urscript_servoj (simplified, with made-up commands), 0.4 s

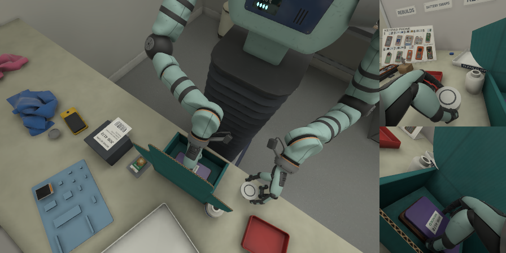R joints 40 18 -63 89 32 -88 99, 449 -1 27, 0 3 -100, 100 4 1, 40, tips 13 4 105, 13 76 105, 5 37 53. L joints -6 23 -20 117 12 -61 100, 416 193 66, 39 -51 -76, -79 -61 0, 32, tips 12 -9 104, 12 -70 105, 6 -38 53. Torso joints 344. Base. Camera 611 58 638, -42 -22 -88, -55 83 6
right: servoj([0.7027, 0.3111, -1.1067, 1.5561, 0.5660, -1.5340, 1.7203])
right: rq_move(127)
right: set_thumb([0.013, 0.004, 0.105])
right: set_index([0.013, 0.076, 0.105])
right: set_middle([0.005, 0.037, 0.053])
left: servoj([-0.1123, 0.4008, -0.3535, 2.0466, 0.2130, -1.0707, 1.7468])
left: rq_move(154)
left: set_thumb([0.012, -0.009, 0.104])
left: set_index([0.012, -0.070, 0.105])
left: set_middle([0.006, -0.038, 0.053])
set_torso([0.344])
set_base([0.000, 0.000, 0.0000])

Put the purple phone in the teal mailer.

right: servoj([0.7024, 0.3119, -1.1059, 1.5572, 0.5671, -1.5345, 1.7200])
right: rq_move(94)
right: set_thumb([0.013, -0.004, 0.105])
right: set_index([0.013, 0.083, 0.106])
right: set_middle([0.005, 0.037, 0.056])
left: rq_move(203)
left: set_thumb([0.014, -0.025, 0.102])
left: set_index([0.015, -0.055, 0.104])
set_base([0.000, 0.000, -0.0001])
